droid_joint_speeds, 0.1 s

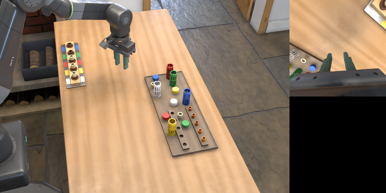R joints -29 45 70 0 66 -8, 595 220 88, -1 0 -100, -60 80 0, 33. Torso joints 448. Base. Camera 359 -895 1040, 20 68 -71, 96 -28 0

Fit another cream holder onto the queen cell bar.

[0.37, 0.29, -0.42, -0.02, 0.10, -0.63, 0.70, 0.000, 0.000, 0.000, 0.00]
